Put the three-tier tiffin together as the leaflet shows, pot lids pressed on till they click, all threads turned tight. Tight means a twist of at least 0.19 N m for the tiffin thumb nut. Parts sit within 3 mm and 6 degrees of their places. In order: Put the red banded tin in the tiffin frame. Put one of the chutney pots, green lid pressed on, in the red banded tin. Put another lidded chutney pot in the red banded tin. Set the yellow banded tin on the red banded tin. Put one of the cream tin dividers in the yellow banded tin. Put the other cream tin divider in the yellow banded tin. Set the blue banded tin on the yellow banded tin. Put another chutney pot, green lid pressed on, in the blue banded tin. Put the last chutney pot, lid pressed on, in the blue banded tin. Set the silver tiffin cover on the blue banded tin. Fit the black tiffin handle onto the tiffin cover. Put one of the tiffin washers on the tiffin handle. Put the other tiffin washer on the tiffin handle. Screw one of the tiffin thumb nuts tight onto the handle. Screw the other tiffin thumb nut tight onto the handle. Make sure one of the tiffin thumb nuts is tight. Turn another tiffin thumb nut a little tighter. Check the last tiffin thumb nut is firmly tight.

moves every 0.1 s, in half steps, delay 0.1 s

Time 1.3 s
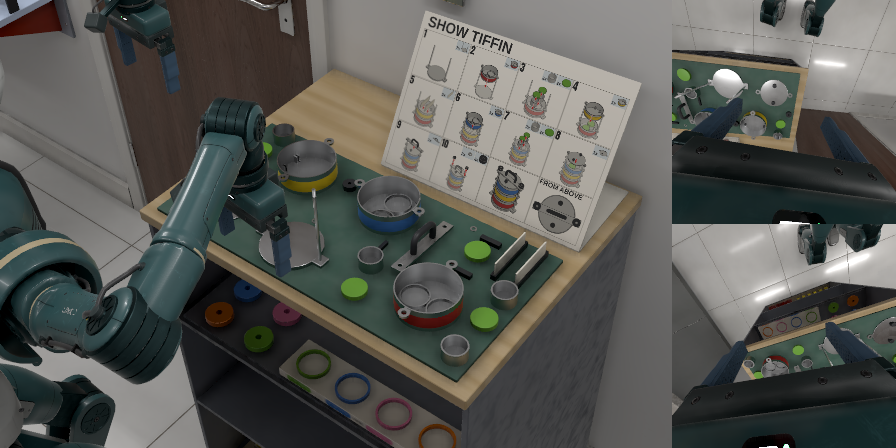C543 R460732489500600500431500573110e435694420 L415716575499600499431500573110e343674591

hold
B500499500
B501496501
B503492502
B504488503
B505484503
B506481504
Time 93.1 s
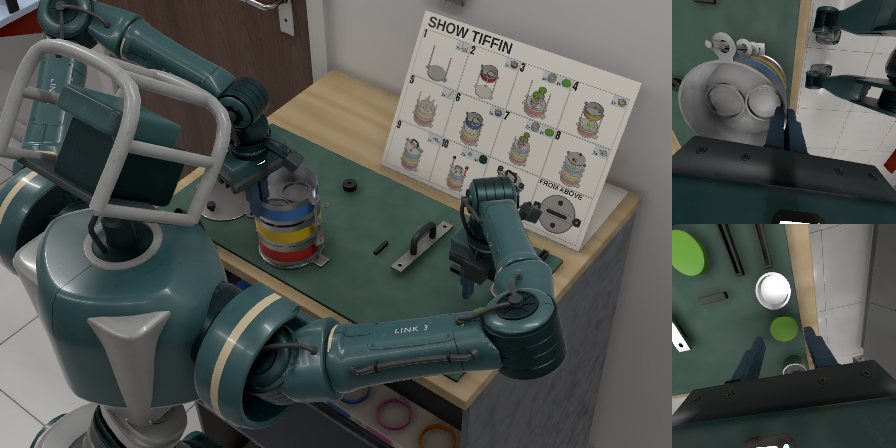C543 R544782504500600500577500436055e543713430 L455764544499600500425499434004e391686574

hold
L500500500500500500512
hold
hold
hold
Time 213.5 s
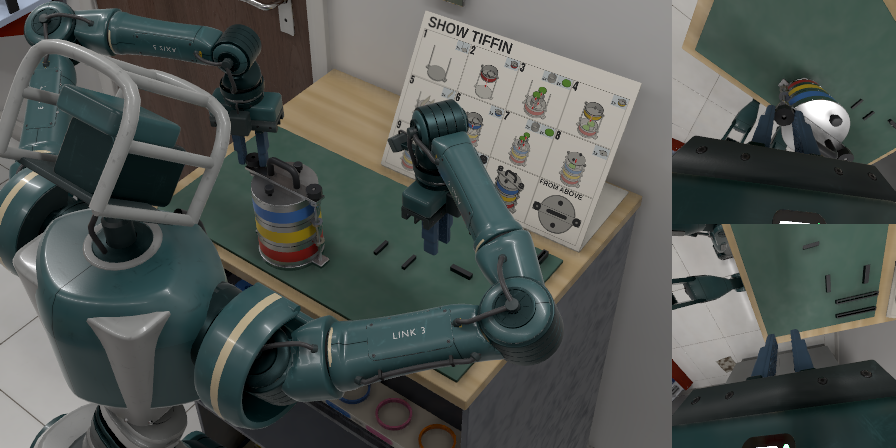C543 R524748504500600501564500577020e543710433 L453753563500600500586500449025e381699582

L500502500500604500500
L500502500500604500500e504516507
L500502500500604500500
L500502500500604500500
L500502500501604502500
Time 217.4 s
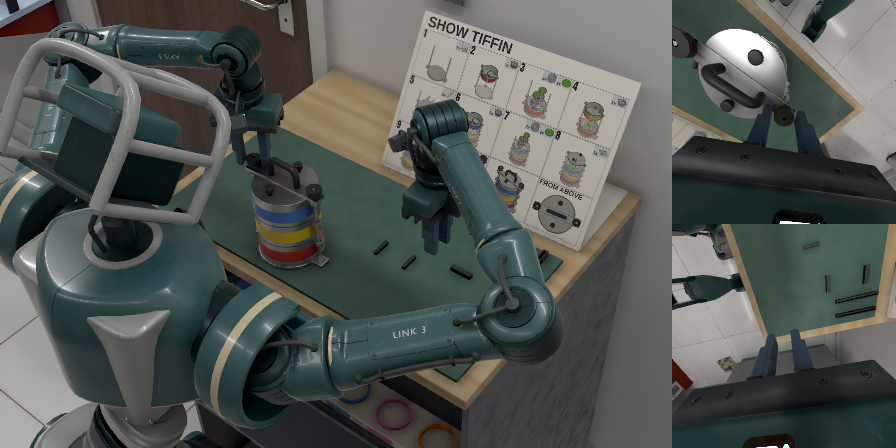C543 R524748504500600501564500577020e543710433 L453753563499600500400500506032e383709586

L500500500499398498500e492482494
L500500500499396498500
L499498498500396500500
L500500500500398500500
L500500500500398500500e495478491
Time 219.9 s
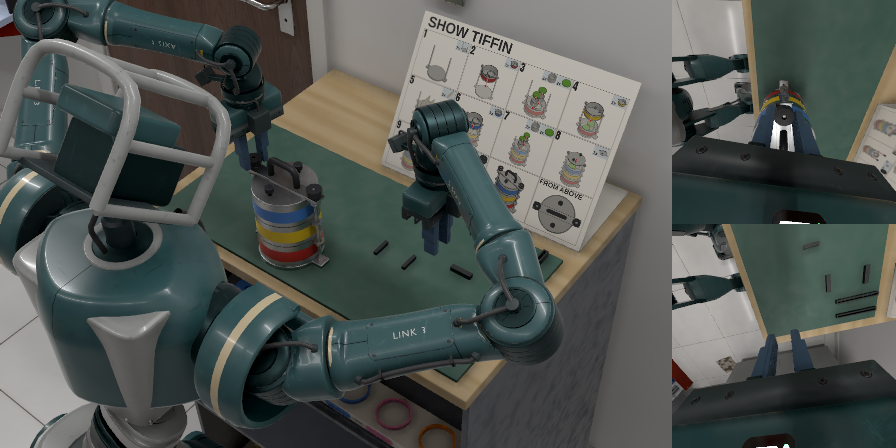C543 R524748504500600501564500577020e543710433 L453753563499600500593501537025e380690577

L500500500500604500500
L500500500500606500500
L500500500500606500500
L500500500500606500500e502518512
L500500500500604500500
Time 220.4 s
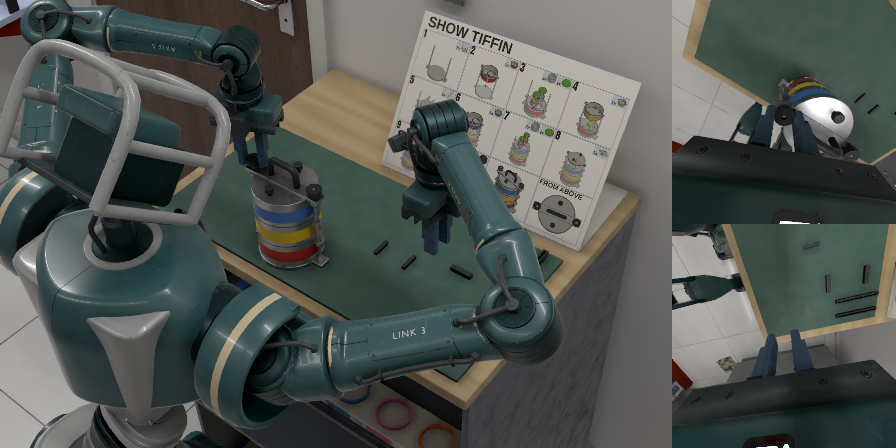C543 R524748504500600501564500577020e543710433 L453753563500600499582500442025e380696581

L500500500500604500500
L500500500503606500500
L500500500503606500500
L500500500500604500500e502516506
L500500500500604500500
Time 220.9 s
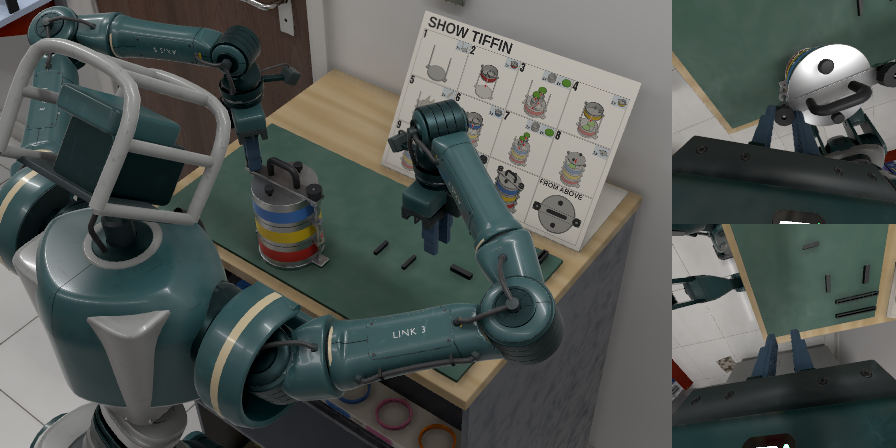C543 R524748504500600500564500577020e543710433 L453753563500600499496499400025e381702584

L502500499500606500500
L502500499500606500500
L502500499500606500500e505514506
L502500499502606499500
L502500499502604499500
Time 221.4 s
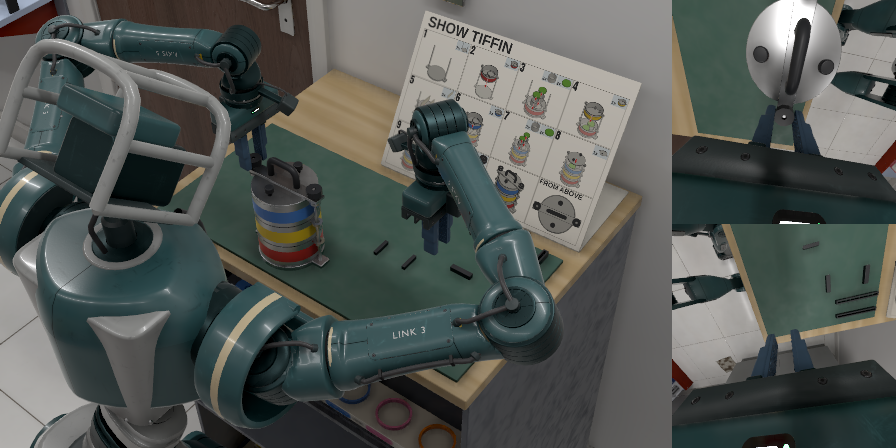C543 R524748504500600501564500577020e543710433 L453753563500600499414499449025e382707586

L502500499500604500500
L500500497500606500500e505512503
L500500497500606500500
L500500497500606500500
L499500498500606500500
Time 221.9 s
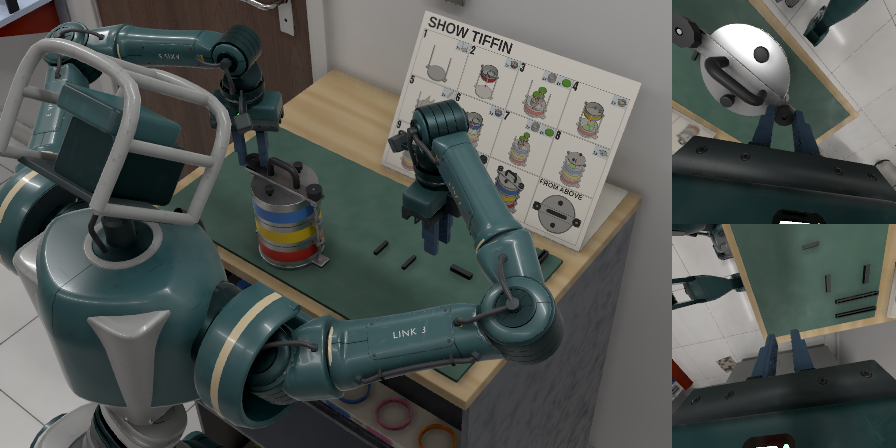C543 R524748504500600500564500577020e543710433 L453753563500600499406500535025e384712587

L499500498503606500500e505514503
L499500498503606500500
L499500498501606502500
L499500498501598502500e504508502
L500500500501560502500
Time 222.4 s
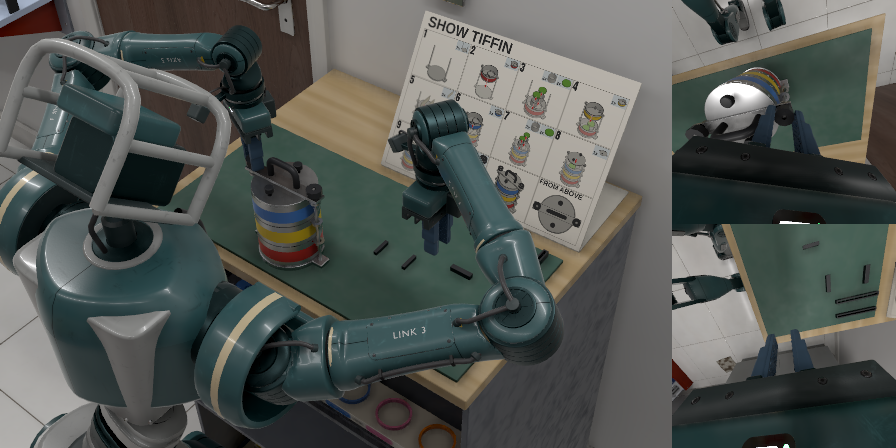C543 R524748504500600500564500577020e543710433 L453753563500600499487501599025e385716588

L500500500501522502500
hold
hold
L500500500500494500510
L500500500500482500507
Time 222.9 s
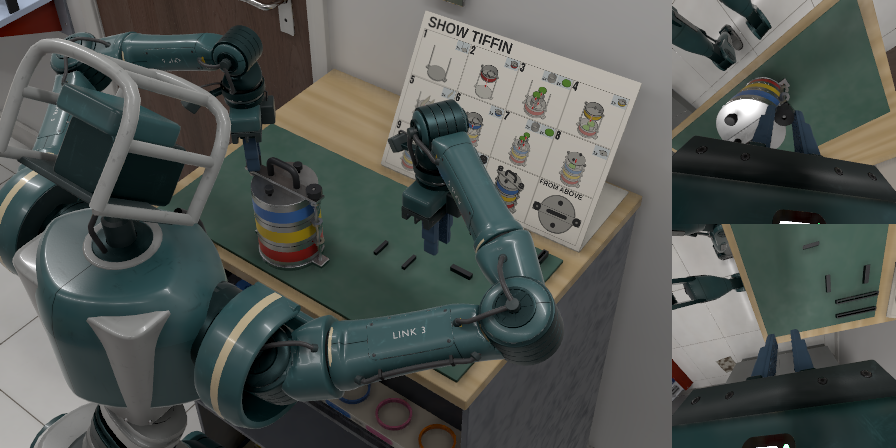C543 R524748504500600501564500577020e543710433 L453753563499600499497501600026e385716588

L500500500500448500500
L500500500500414500500
L498500501500398500500e493480495
L498500501500396500500
L499500498500396500500
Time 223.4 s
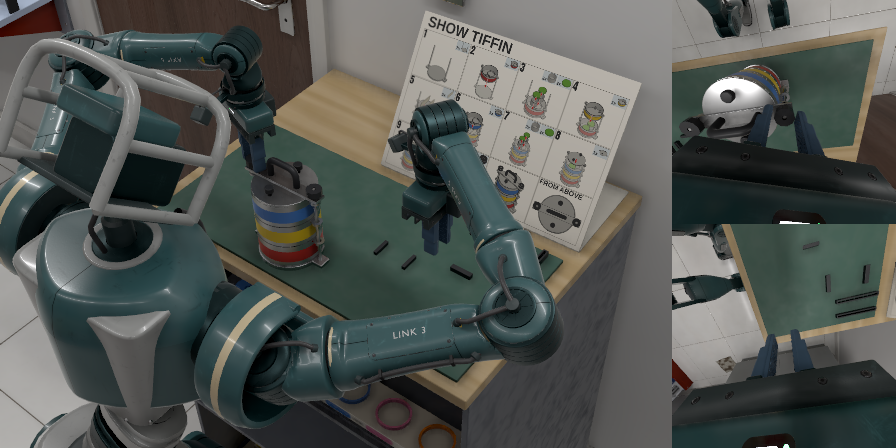C543 R524748504500600501564500577020e543710433 L453753563500600499428500570032e384713587

L500500500500396500500
L500500500500396500500
L500500500499398498500e495480494
L500500500499396498500
L500500500500396500500
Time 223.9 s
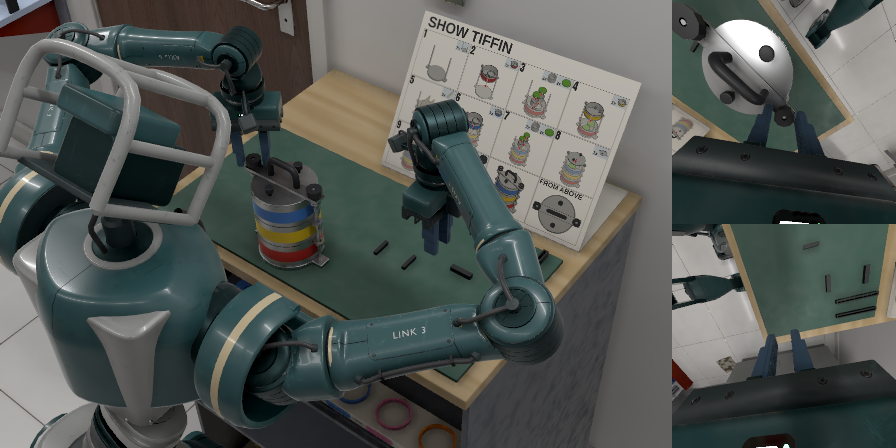C543 R524748504500600501564500577020e543710433 L453753563500600499402500479032e382708586

L500500500500396500500
L500500500500396500500e494480492
L499500498499396498500
L500498500499398498500
L500500500500398500500e496478493
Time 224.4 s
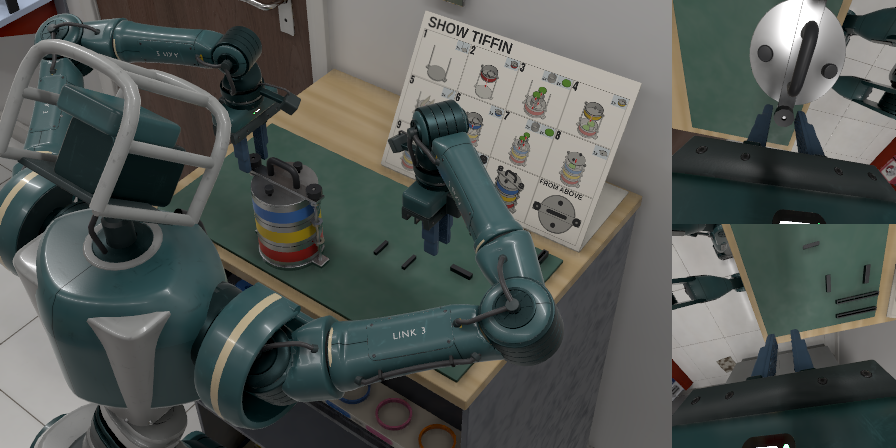C543 R524748504500600501564500577020e543710433 L453753563500600499455499411032e381704585

L500500500500396500500
L502500499500396500500
L500500500500396500500
L500500500500396500500e495476488
L499500498500396500500
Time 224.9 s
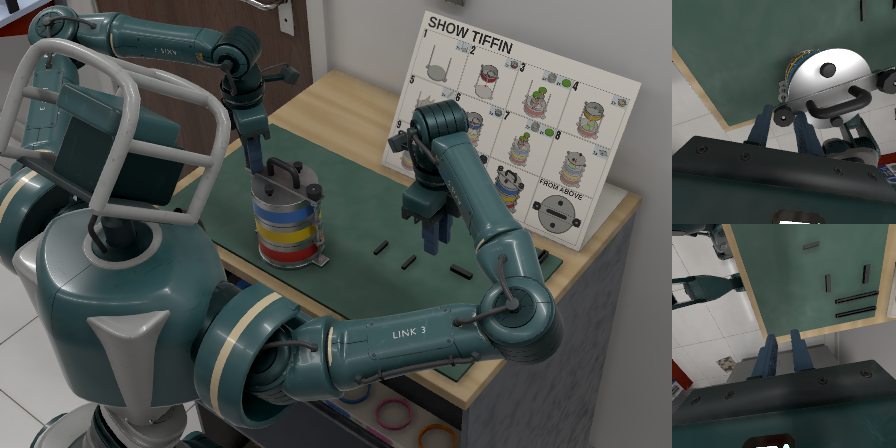C543 R524748504500600500564500577020e543710433 L453753563499600499558500418032e381698582

L502500499500396500500
L500500500500396500500
L500500500500396500500e496474485
L500500500500396500500
L501498502500398500500
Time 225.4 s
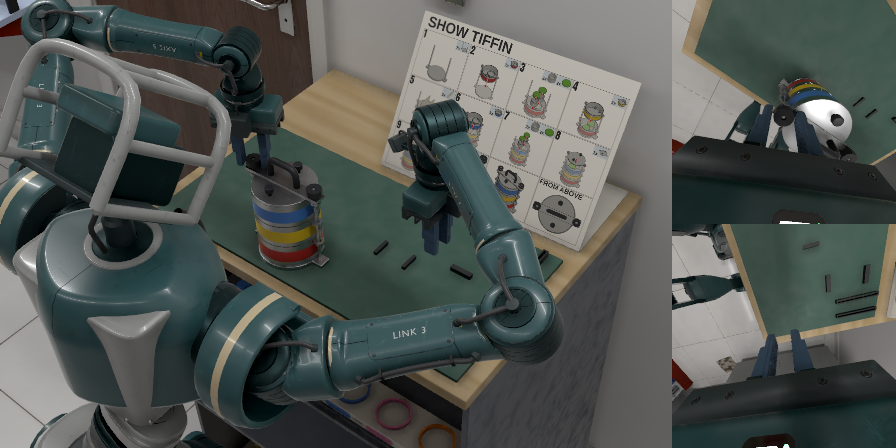C543 R524748504500600501564500577020e543710433 L453753563499600500600501503032e380692579

L500500500499398498500
L500500500502396499500e497472481
L500500500500402500482
L500498500500436500500
L500500500500482500500
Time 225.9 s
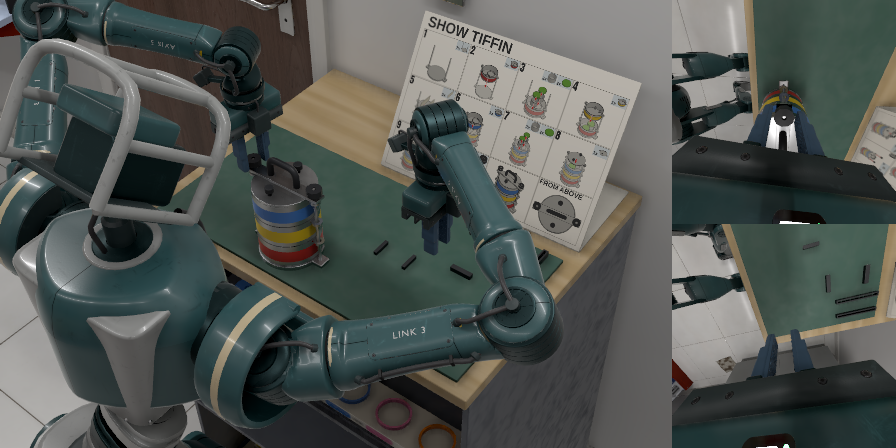C543 R524748504500600501564500577020e543710433 L453753563500600500563501577026e380686575

L500500500500538500500
L500500500500584500500
L500500500500602500500
L500500500500606500500e502520514
L500500500500606500500
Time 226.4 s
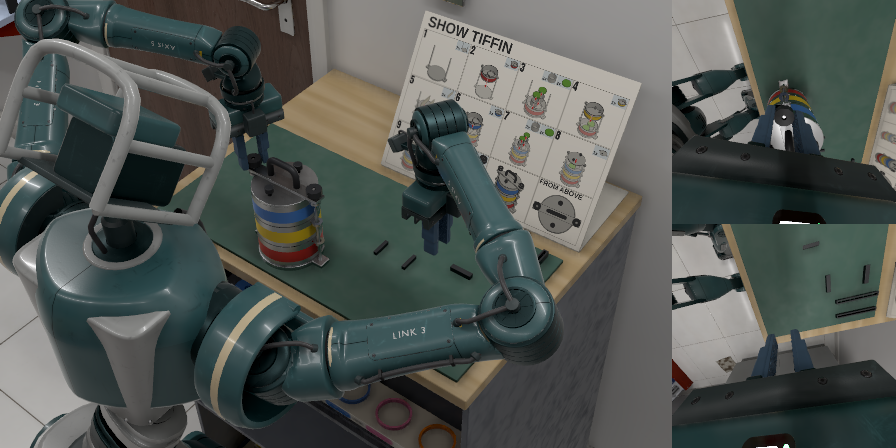C543 R524748504500600501564500577020e543710433 L453753563500600499598500518026e380691578

L500500500500606500500
L500500500501606502500
L500500500501606502500
L500500500500606500500e502518509
L500500500500606500500
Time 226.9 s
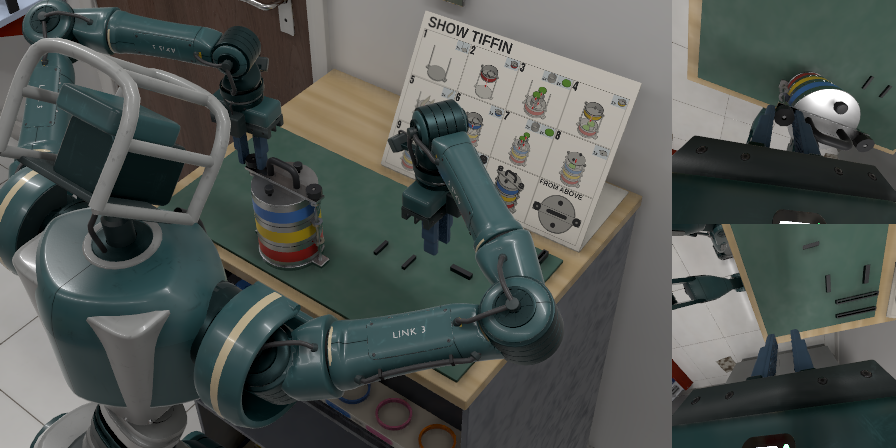C543 R524748504500600501564500577020e543710432 L453753563500600499575500434026e380698582

L500500500500606500500
L500500500500604500500
L500500500500604500500
L500500500502606499500e504514505
L502500499502606499500
